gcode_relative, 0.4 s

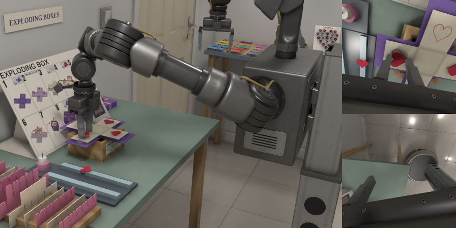R 393 -362 273, 0 0 -100, -95 -32 0, 110. L 589 271 97, 0 -1 -100, 2 -100 1, 31. Base. Camera -158 1318 653, 37 -86 -36, -91 -42 5

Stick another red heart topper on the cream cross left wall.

T2 G91 G1 X1.1 Y1.0 Z-8.5 A0.0 B0.0 C0.3 S27.5
